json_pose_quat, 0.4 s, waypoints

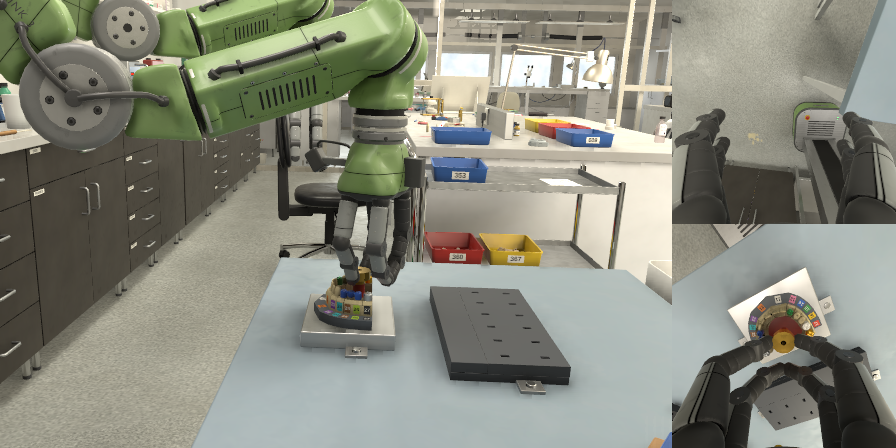R 517 -126 73, 0 0 -100, 53 85 0, 19, tips 18 -17 146, 18 17 146, -18 5 145, -18 -5 145. L 453 332 157, 0 0 -100, 0 -100 0, 126, tips 18 74 147, 18 -74 147, -18 -74 147, -18 74 147. Base. Camera 413 -821 298, 8 97 -24, 100 -8 2
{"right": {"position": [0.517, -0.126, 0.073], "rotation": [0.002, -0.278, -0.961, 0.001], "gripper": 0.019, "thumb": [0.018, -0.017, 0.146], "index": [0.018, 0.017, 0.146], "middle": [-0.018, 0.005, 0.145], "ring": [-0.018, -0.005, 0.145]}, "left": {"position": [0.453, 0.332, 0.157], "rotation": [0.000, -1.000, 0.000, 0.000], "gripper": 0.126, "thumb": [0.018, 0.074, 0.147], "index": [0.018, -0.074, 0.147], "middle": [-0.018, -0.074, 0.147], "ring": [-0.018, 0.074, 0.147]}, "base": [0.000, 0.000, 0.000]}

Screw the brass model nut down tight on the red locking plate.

{"right": {"position": [0.515, -0.128, 0.073], "rotation": [0.003, -0.377, -0.926, 0.001], "gripper": 0.004, "thumb": [0.019, 0.007, 0.134], "index": [0.018, -0.017, 0.127], "middle": [-0.018, -0.026, 0.124], "ring": [-0.018, 0.026, 0.124]}}
